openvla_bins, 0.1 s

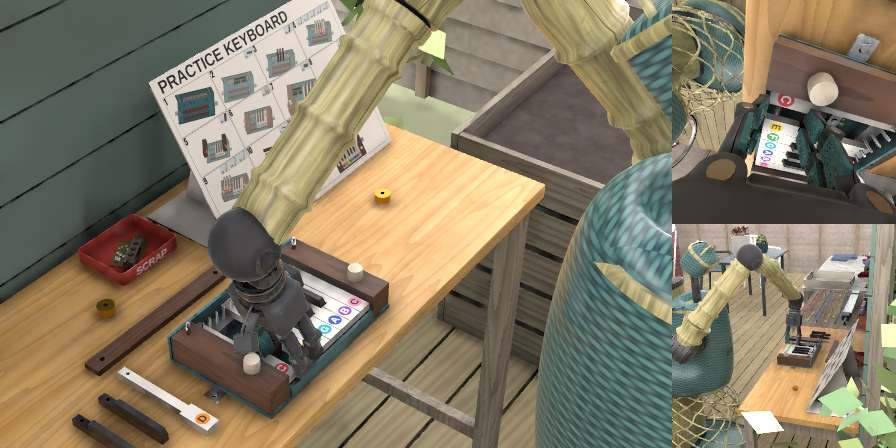R -62 163 1425, 19 60 77, -80 -37 48, 47. Camera 1049, 0 -79 -61

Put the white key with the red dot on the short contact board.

128 128 128 128 129 127 130
